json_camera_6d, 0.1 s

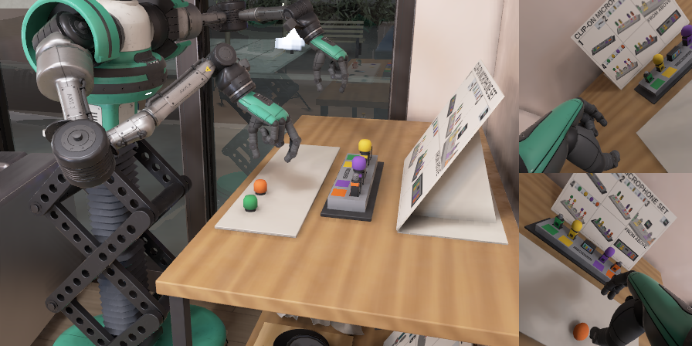R 28 -41 1146, 2 94 34, 96 8 -27, 55, tips 15 12 124, 24 81 125, 6 82 125, -10 39 66, -21 39 59. L 194 -232 1466, 2 94 34, -90 -14 42, 28, tips 15 -17 124, 15 -77 125, 7 -43 74, -10 -40 66, -22 -39 60. Base. Camera 1312, -1 -94 -34
{"right": {"position": [0.028, -0.041, 1.146], "rotation": [0.282, -0.333, 0.900, 0.959, 0.076, -0.273], "gripper": 0.055, "thumb": [0.015, 0.012, 0.124], "index": [0.024, 0.081, 0.125], "middle": [0.006, 0.082, 0.125], "ring": [-0.010, 0.039, 0.066], "little": [-0.021, 0.039, 0.059]}, "left": {"position": [0.194, -0.232, 1.466], "rotation": [-0.445, 0.310, -0.840, -0.896, -0.138, 0.423], "gripper": 0.028, "thumb": [0.015, -0.017, 0.124], "index": [0.015, -0.077, 0.125], "middle": [0.007, -0.043, 0.074], "ring": [-0.010, -0.040, 0.066], "little": [-0.022, -0.039, 0.060]}, "base": [0.000, 0.000, 0.000]}

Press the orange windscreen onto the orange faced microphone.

{"right": {"position": [0.004, -0.021, 1.156], "rotation": [0.282, -0.331, 0.901, 0.959, 0.083, -0.269], "gripper": 0.055, "thumb": [0.014, 0.011, 0.124], "index": [0.024, 0.082, 0.125], "middle": [0.006, 0.082, 0.125], "ring": [-0.010, 0.039, 0.066], "little": [-0.021, 0.040, 0.058]}, "left": {"position": [0.194, -0.232, 1.466], "rotation": [-0.444, 0.311, -0.840, -0.896, -0.137, 0.423], "gripper": 0.028, "thumb": [0.015, -0.017, 0.124], "index": [0.015, -0.077, 0.125], "middle": [0.007, -0.043, 0.074], "ring": [-0.010, -0.040, 0.066], "little": [-0.021, -0.039, 0.059]}, "base": [0.000, 0.000, 0.000]}
